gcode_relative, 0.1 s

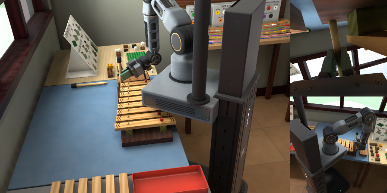R 427 -24 98, 58 73 -36, -79 62 0, 14. Base. Camera -406 1101 805, 45 -73 -52, -86 -50 -5

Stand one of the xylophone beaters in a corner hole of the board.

G91 G1 X0.0 Y0.0 Z0.0 A0.0 B0.0 C0.0 S29.6
